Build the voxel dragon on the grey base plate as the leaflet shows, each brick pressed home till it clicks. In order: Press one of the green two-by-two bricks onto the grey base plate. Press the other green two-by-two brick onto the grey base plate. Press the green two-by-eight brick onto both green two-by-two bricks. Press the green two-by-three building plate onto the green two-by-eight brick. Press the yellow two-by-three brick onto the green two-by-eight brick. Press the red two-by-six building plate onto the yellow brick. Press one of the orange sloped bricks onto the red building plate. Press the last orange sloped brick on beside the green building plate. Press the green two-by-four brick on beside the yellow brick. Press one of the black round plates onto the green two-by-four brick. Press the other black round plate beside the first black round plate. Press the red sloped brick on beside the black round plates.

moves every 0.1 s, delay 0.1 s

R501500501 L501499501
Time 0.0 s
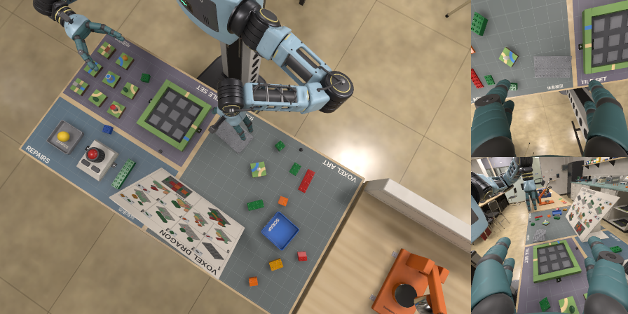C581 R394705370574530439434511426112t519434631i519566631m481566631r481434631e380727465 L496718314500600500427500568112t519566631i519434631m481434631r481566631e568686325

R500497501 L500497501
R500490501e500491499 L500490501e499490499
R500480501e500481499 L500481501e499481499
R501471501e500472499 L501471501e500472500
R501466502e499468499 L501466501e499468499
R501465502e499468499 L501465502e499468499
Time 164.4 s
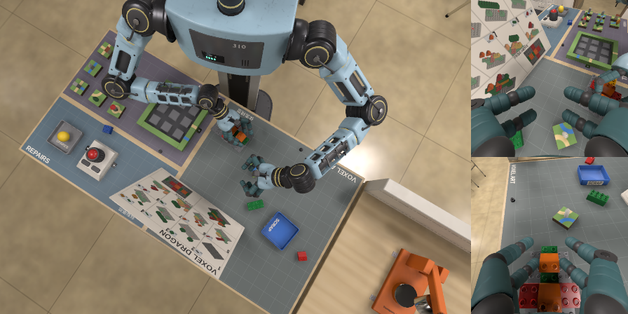C581 R506759310554569453435500424046t519469631i519531631m481523630r481476630e401718350 L505734270424564510513500599034t519525609i519475610m481475610r481525610e601705318

Rm500506501r500495500
Rm500506501r500494500
Rm500505500r500495500
hold
Rm500502500
hold
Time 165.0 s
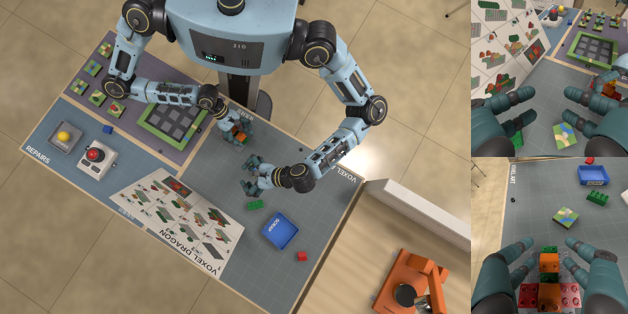C581 R506759310554569453435500424046t519469631i519531631m481531631r481470631e401718350 L505734270424564510513500599034t519525609i519475610m481475610r481525610e601705318

hold
Lt500505507i500495507m500495507r500505507
Lt500517517i500482517m500482517r500518517
Lt500530521i500468521m500468521r500532521
Lt500534515i500468516m500468516r500532516
Lt500522506i500474507m500474506r500526507
Lt500512500
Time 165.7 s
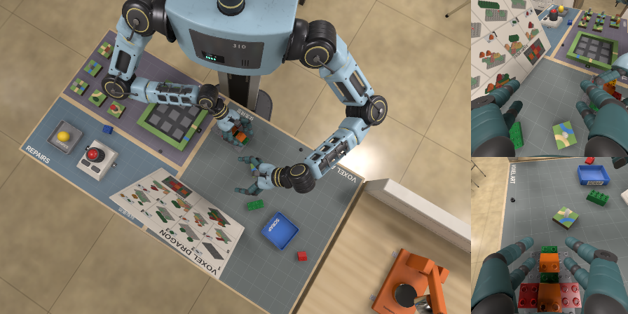C581 R506759310554569453435500424046t519469631i519531631m481531631r481470631e401718350 L505734270424564510513500599098t519559632i519444631m481444631r481556631e601705318

hold
hold
R498490500501499501500 L502495497500498500500t500495500i500506500m500507500r500494500
R494481498502498502500 L504494493500496500500t500488500i500512500m500513500r500488500
R485472493505495506500 L509504484500493500500t500488500
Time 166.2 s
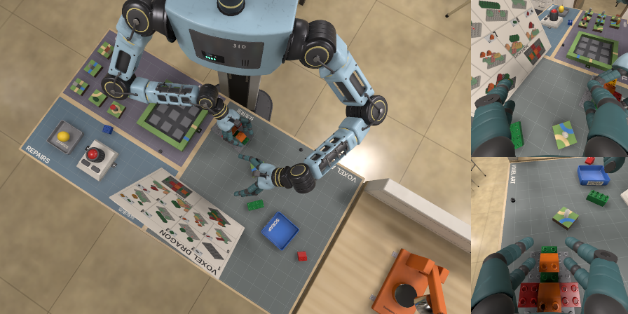C581 R505757310554570453435500424046t519469631i519531631m481531631r481470631e401718349 L505734269424564509512500599109t519562631i519437632m481438631r481563631e601705318

R475470489507492509500 L513520476500490500500t500489500i500510500m500512500r500489500
R465473485509488513500 L518531467500486500500t500489500i500510500m500512500r500489500
R458478482510486515500e478452474 L521535461499483500500t500488500i500511500m500512500r500489500
R453484479511485517500 L522539460499482500500t500489500i500510500m500512500r500489500
R449489477511485517500 L521542461499483499500t500496500i500510500m500505500r500489500
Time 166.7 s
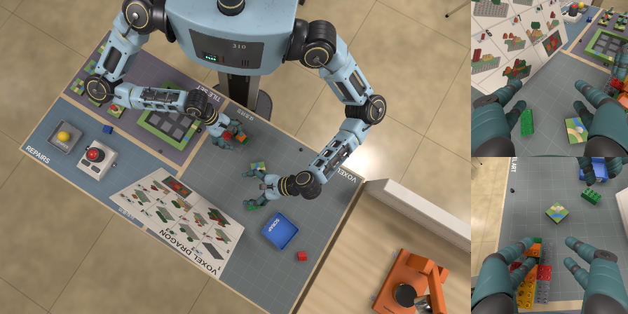C581 R494748305548581468446499416046t519469631i519531631m481531631r481469631e394707341 L511742257423564497496500600074t519543631i519453632m481456631r481546632e601706319

R445492476510485518500 L518546467500486499500t500496500i500503500m500505500r500496500
R442495475509484518500 L514547473500489499500t500497500i500504500m500503500r500496500
R440496474508484518500 L510543481500492499500i500504500r500498500
R438496473507484518500 L506536488499494499500
R436495473506484519500 L503523494t500498500m500504500r500497500
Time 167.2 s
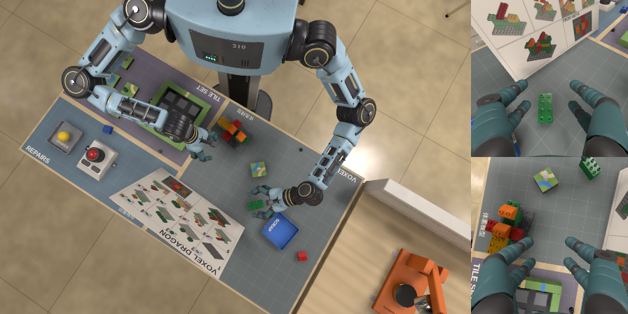C581 R472746295532594487465499406046t519469631i519531631m481531631r481469631e387692338 L518760245425564485479499598061t519538631i519461632m481462631r481538632e596712320

R436493473506484519500 Lt500493499i500508499m500510499r500490499
R437490474505484519500 Lt500500499i500501500m500501500r500499500
R441488475504485518500 Lt500502500m500498500
R450487479502488516500 L500500501i500497500r500504500
R461489484501491513500e500486495
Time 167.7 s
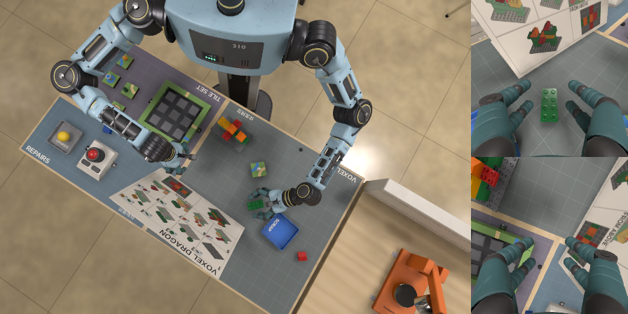C581 R447743285509600499486500401046t519469631i519531631m481531631r481469631e384684337 L518764244426564482477500597056t519536631i519464632m481465631r481535631e594714320

R475492490501494509500e500489496
hold
hold
hold
hold
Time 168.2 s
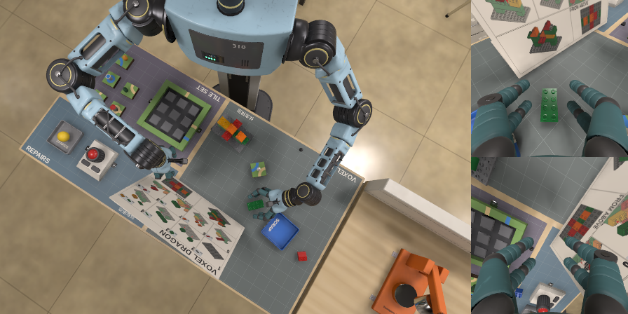C581 R438740281500600500493500400046t519469631i519531631m481531631r481469631e384680336 L518764244426564482477500597058t519537631i519463631m481463631r481537631e594713320

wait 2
L500505501t500495500i500505500m500505500r500495500
L501511501500499500500
L500516501t500495500m500505500r500495500
L500516501t500495500i500505500m500505500r500495500
L500513501t500497499i500505499m500504499r500496499
